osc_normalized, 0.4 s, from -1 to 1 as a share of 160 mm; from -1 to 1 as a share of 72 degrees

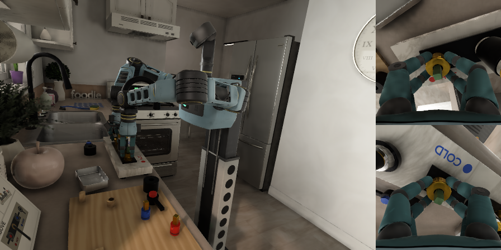R 424 -157 76, 0 0 -100, -46 89 0, 21, tips 20 -17 130, 19 20 130, -19 19 130, -19 -18 130. L 435 32 76, 0 0 -100, -35 -94 0, 19, tips 19 17 130, 19 -18 130, -19 -21 130, -19 20 130. Base. Camera 678 818 412, -54 -81 -24, -84 53 9

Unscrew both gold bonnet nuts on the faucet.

[0.002, 0.003, 0.002, 0.000, -0.002, 0.622, 0.90, -0.006, 0.019, -0.010, 0.000, -0.022, -0.016, 0.000, -0.028, -0.019, 0.000, 0.022, -0.016, 0.002, 0.003, 0.000, -0.001, -0.004, 0.613, 0.94, 0.001, -0.010, -0.007, 0.000, 0.019, -0.016, 0.000, 0.010, -0.009, 0.000, -0.010, -0.010, 0.000, 0.000, 0.000]
